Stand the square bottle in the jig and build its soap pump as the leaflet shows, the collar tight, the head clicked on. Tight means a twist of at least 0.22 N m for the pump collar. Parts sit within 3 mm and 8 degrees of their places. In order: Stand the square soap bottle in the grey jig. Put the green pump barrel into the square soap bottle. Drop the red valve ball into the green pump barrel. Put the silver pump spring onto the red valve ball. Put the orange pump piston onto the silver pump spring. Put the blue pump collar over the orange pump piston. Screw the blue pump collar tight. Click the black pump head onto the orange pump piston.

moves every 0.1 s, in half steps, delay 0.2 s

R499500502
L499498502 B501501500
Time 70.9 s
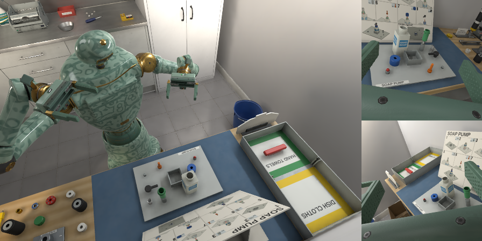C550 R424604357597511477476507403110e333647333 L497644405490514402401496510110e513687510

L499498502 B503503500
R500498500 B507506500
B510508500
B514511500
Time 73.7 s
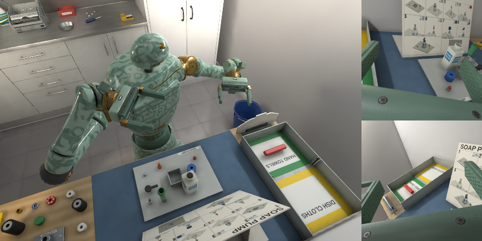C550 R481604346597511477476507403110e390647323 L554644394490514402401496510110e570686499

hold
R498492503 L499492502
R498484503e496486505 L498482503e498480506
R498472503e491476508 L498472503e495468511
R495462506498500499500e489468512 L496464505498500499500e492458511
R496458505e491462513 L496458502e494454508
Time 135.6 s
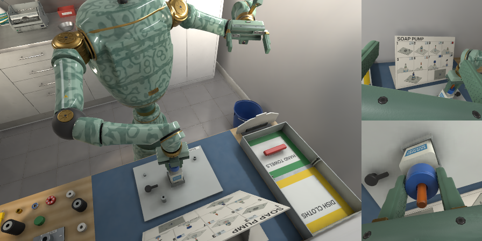C550 R488674336500600501600500504039e418603338 L554583394490515402401496510110e563619505

R497500500500568503500
R497500500500558503500
R497500498499542502500
R497500500499522502500
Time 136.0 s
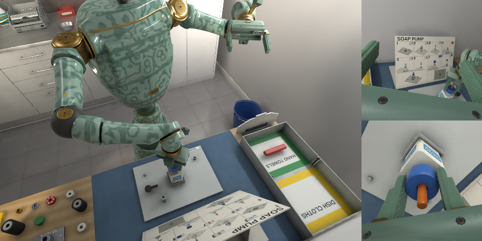C550 R488674336500600501589500455040e418601338 L554583394490515402401496510110e563619505

hold
hold
R499500502502500501511
hold
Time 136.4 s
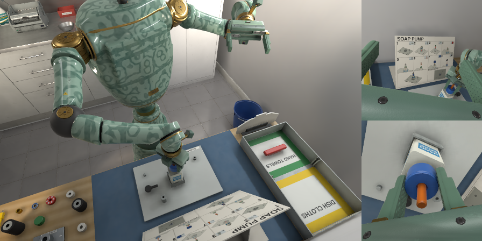C550 R488674336500600500582500443039e418601338 L554583394490515402401496510110e563619505

hold
hold
hold
hold
R497474500500480500500
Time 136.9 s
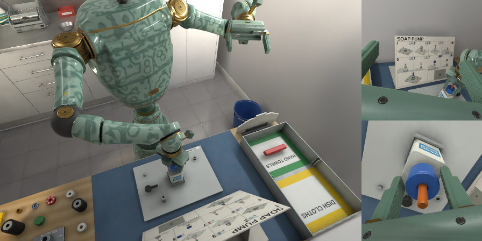C550 R488674336500600501582501443050e418601338 L554583394490515402401496510110e563619505

R496446499500458500500
R491424496500436500500
R483420493500422500500
R471434486500418500500
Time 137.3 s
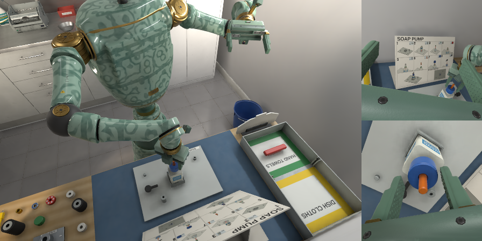C550 R487664335500600500594500467050e416597337 L554583394490515402401496510110e563619505

R459458482500420500500
R449494478500418500500
R447522478502416501500
R449544478502412501500
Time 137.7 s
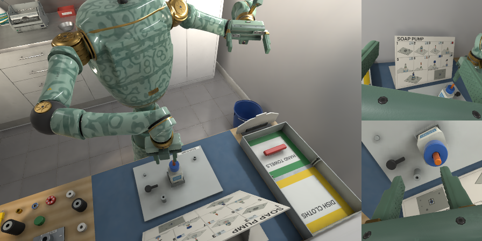C550 R480655332500600500597500526050e407595335 L554583394490515402401496510110e563619505

R455552480500412500500
R459558482500410500500
R462560484500410500500
R463564486500410500500
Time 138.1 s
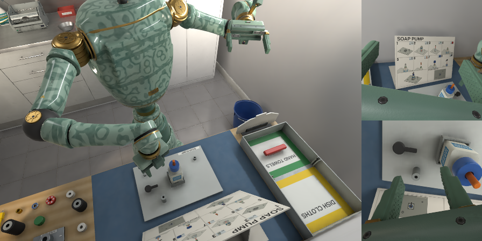C550 R469667327500600500555500583050e398603336 L554583394490515402401496510110e563619505

R465570487500410500500
R468576486500412500500
R471578486498418499500
R479568492498434499500
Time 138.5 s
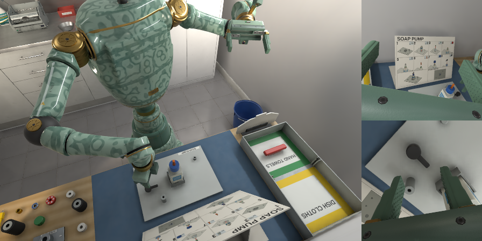C550 R462681324500600500502500600050e393612338 L554583394490515402401496510110e563619505

R488550496500454500500
R496526499500476500500
hold
hold
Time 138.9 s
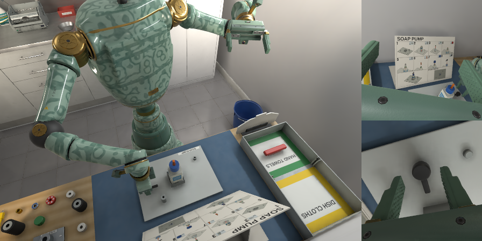C550 R459692323500600500467500594050e392618340 L554583394490515402401496510110e563619505

hold
R502514501500500500492
R503526500
R503530500
R500524500
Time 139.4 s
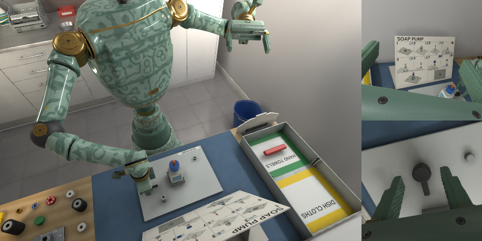C550 R459695323500600500467500594042e393619341 L554583394490515402401496510110e563619505

R499514502
R499504502498500499500
hold
hold
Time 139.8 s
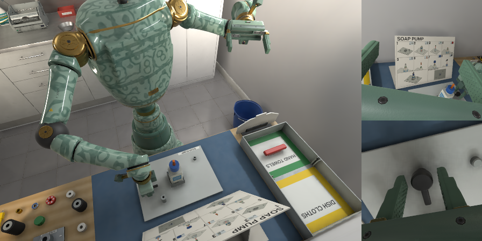C550 R460698323500600500467500594042e393621342 L554583394490515402401496510110e563619505

R500498500500500500475
hold
hold
hold
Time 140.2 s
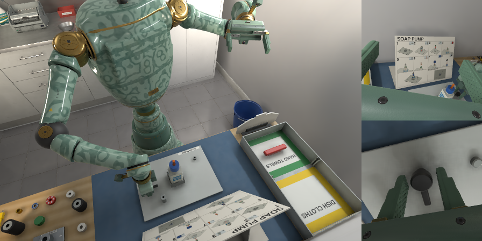C550 R460698323500600500467500594027e393621342 L554583394490515402401496510110e563619505

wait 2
R500476500500494500500
R502452501501482498500
R509426504501458498500
R517410510501436498500
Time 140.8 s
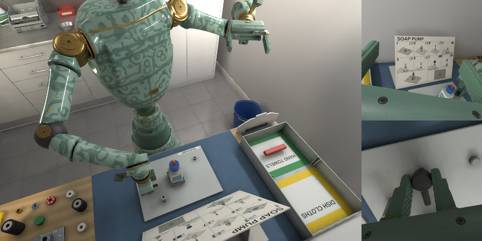C550 R460693323501600500461501592026e392619341 L554583394490515402401496510110e563619505

R528404513500422500500
R537408517502414501500
R546416522503412500500
R552422523503412500500
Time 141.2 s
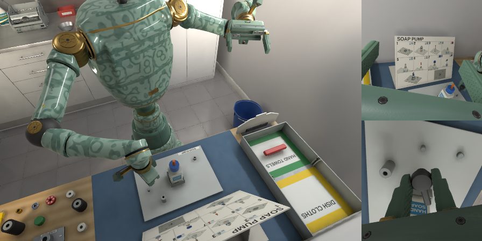C550 R467672326501600501415500553026e394612338 L554583394490515402401496510110e563619505

R559428528503412500500
R565434530502416501500
R566448531500426500500
R563464529500440500500
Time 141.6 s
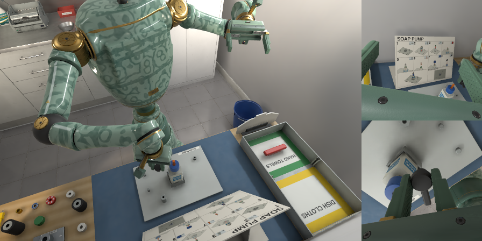C550 R477659331500600503400500501026e406607337 L553583394490515402401496510110e563619505

R546492522501460498500
R527514515501476498500
R508516506500488500500
R502506501
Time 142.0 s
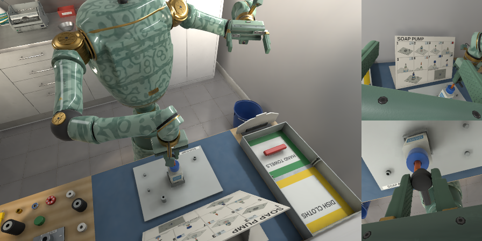C550 R488656336499600503405500468026e416607339 L554583394490515402401496510110e563619505

R500500500
hold
hold
R500502500501502498500
R502504501
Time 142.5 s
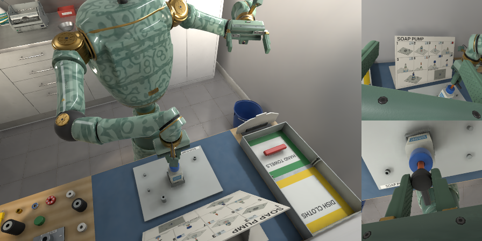C550 R488657336499600503406500466026e417607339 L554583394490515402401496510110e563619505

R502508501
R500510503
R499514502
R499516502
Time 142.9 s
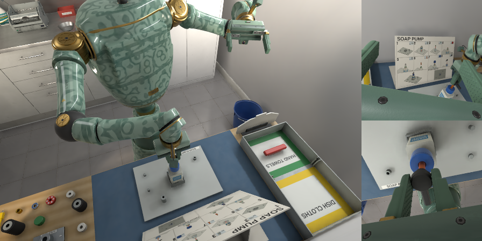C550 R488658336499600504406501467026e417608339 L554583394490515402401496510110e563619505

R500518500
R500520500
R499524502
R499526502
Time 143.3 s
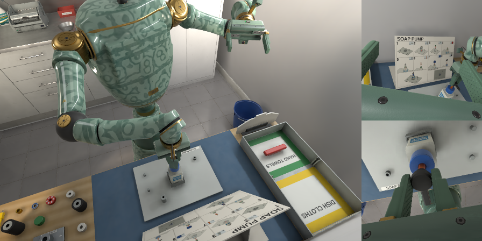C550 R488660336499600503406501467026e417609340 L553583394490515402401496510110e563619505

hold
hold
hold
R500508500
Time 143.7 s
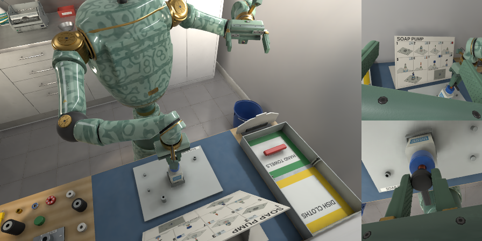C550 R488661336500600503406501467026e417610340 L553583394490515402401496510110e563619505

R497498500
R499490502
R500484500
R499486502
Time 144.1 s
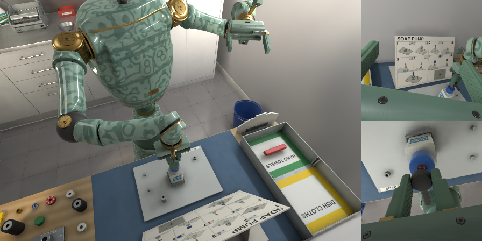C550 R488661336499600504406500467026e417610339 L554583394490515402401496510110e563619505

hold
hold
hold
R500504500
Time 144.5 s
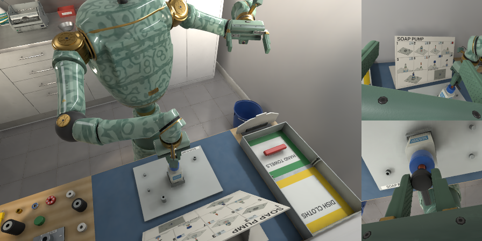C550 R488659336499600504406501467026e417609339 L554583394490515402401496510110e563619505

R500510500
R500510500
R499506502
R499502502
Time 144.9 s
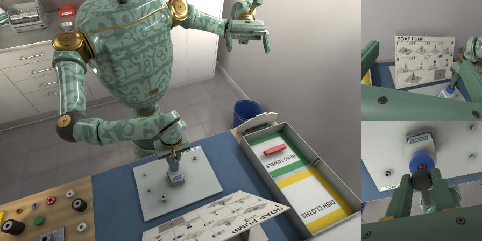C550 R488661336499600504406500467026e417610339 L554583394490515402401496510110e563619505

hold
R500500500
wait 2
R500500500500500500518
hold
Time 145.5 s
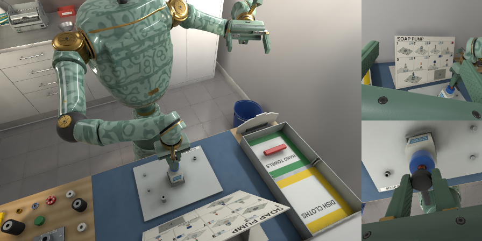C550 R488661336499600504406500467026e417610340 L554583394490515402401496510110e563619505

hold
R499500502
hold
hold
